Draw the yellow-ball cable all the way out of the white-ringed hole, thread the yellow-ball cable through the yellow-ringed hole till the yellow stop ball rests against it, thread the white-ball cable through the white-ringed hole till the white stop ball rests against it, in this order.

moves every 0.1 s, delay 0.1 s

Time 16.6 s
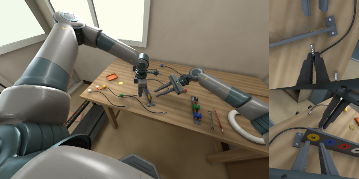C547 R539624355422562498477474594026e633583282 L512629355500600500515500401008e434526358

L511499485500492500500
L506499492
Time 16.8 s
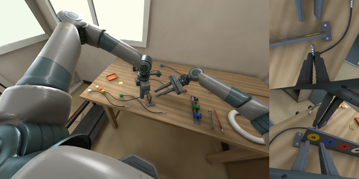C547 R539624355422562498477474594026e632583282 L515629351500600500522500402008e438525358

L502499497500498500500
hold
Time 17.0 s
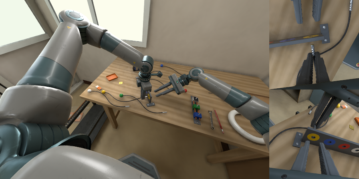C547 R539624355422562498477474594026e632583282 L516629349500600500524500403008e440525358

hold
hold
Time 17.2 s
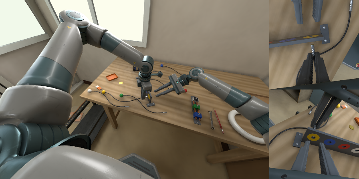C547 R539624355422562498477474594026e633583282 L516629350500600500525500403008e440525358

R496506499 L501499499
R491512498 L504499500
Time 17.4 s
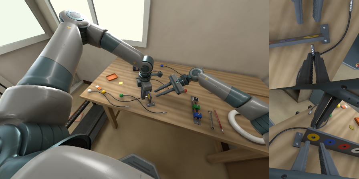C547 R539624355422562498477474594026e633583282 L516629350500600500525500403008e440525358

R485518497 L508499501
R482518497 L513499502
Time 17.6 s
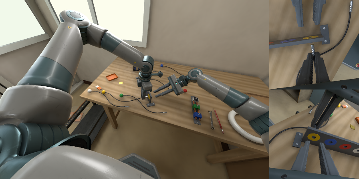C547 R537626355422562498477474594026e632584282 L517629350500600500525500403008e440525359

R483513497500500500500 L516499503e517500501
R487506497 L517499503
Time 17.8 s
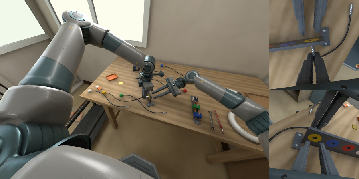C547 R534629355422562498477474594026e631586283 L519629350500600500524500403008e442525359

R492501497 L515499502
L512499502
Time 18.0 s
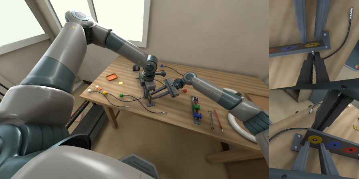C547 R532631354422562498477474594026e629587283 L522629351500600500524500403008e445525359

hold
hold
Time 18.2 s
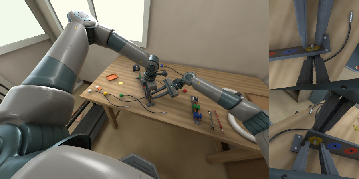C547 R532631354422562498477474594026e629588283 L524629351500600500524500403008e447525359

hold
hold
L500499499
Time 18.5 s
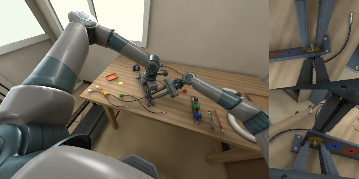C547 R532631354422562498477474594026e629588283 L524629352500600500524500403008e448525359

hold
R500499499500500500474
hold
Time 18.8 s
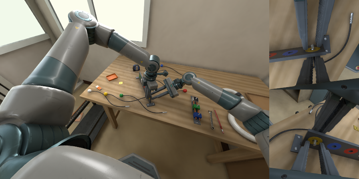C547 R532631354422562498477474594026e629588283 L524629352500600500524500403008e448525359

hold
hold
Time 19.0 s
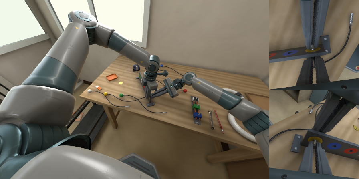C547 R532631354422562498477474594007e629588283 L524629352500600500525500403008e448525359

L500499499500500500522
hold
hold
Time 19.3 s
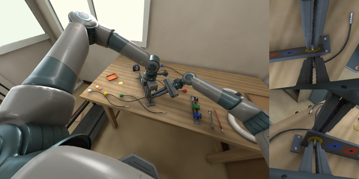C547 R532631354422562498477474594007e629588283 L524629352500600500524500403010e448525359

hold
L499499499
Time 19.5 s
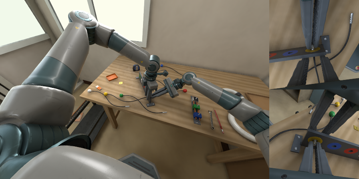C547 R532631354422562498477474594007e629588283 L524629352500600499525500403030e448525359

R502499500
R506499501 L499498499
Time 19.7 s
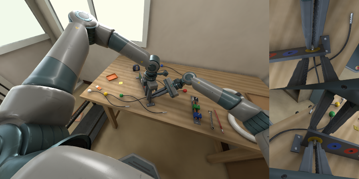C547 R532631354422562498477474594007e629588283 L524629352500600499524500403030e448525359

R514499503 L499497499
R525499506501500499500 L498495499
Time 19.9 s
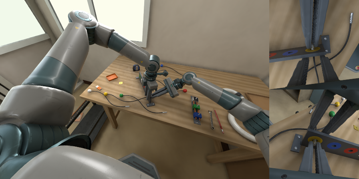C547 R532631354422562498477474594007e629588283 L524629352500600499524500403030e448525359

R537499511501501497500 L498494499
R548499517503501494500 L497493499
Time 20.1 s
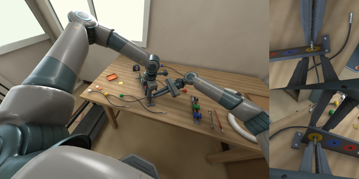C547 R535631355422562498477474594007e630587283 L524629352500600499525500403030e448525359

R557499523504502491500 L497493498
R562500527505503489500e507478502 L497493498
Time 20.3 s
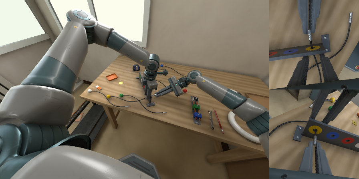C547 R543630358423564499477473594007e632586282 L523627352500600500525500403030e447524359

R565499528505504488500 L497493498
R566499528505504488500 L497492499
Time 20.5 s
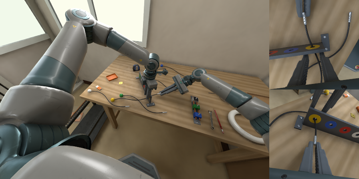C547 R553631362427568502476472593007e633583282 L523626351500600499525500403030e446524359

R566499529505504488500 L497492499
R566499529505503487500 L497492499
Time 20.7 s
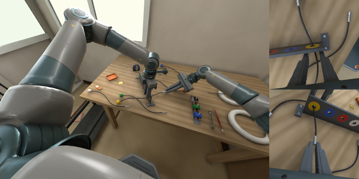C547 R563630367431572505477471593007e634579282 L522625351500600499525500403030e445523358

R566499529506503487500 L497493498
R566499529506504487500 L497493498
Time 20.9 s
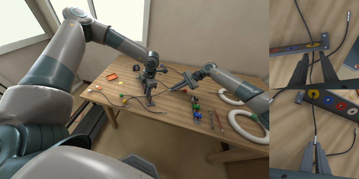C547 R574630373436577509476470592007e634576283 L522624351500600500525500403030e445522358

R563500527506504488500 L493493497500501500500
R558502525505504489500 L486493495500502500500
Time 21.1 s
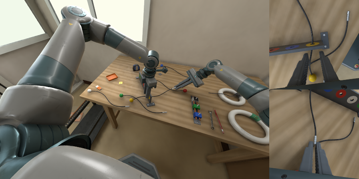C547 R586630378442580512476469592007e633573284 L522623351500600500524500403030e444522358

R549505521504503490500 L471495490500505500500e475496497
R538508517503503492500 L455497484500507500500e460496495
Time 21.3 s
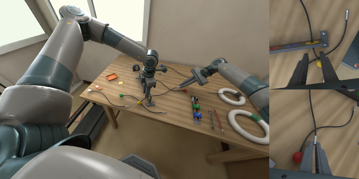C547 R596631382447583516476467591007e632571286 L520622351500600500524500403030e442521357

R528511512503502494500 L443499480500510500500e448500493
R521512509 L436503477500511500500e440505491
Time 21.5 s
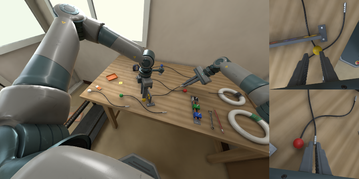C547 R603632386451585518476467591007e630570288 L514622348500600500520500402030e436520356

R517512506502501497500 L436510477500512500500e442509489
R512509505501501497500 L439518478500511500500e443518489
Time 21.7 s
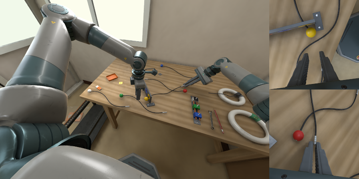C547 R607634388453586520475466591007e629570289 L504622345500600500514500401030e427520355

R507506502 L449521482500510501500e450531493
R504502501 L462520486500507501500e462531495
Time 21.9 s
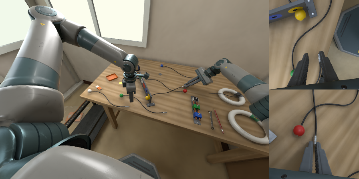C547 R610636389454587520475466591007e627571291 L494624341501600500507500400030e417522353

L477513492500505501500e477522497
L489507495
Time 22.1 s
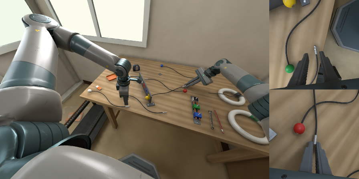C547 R611637389455587521475466591008e627571291 L486628339501600500502500400030e409528351

hold
hold
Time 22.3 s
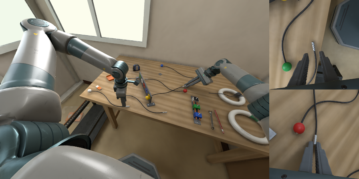C547 R611637389456587521475466591008e627571291 L484630338500600500500500400030e406530351

hold
hold
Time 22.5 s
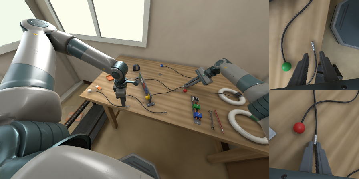C547 R611637389456587521475466591008e626571291 L483630338500600500500500400030e406530351

L500505499500499500500
L500511499500499500496
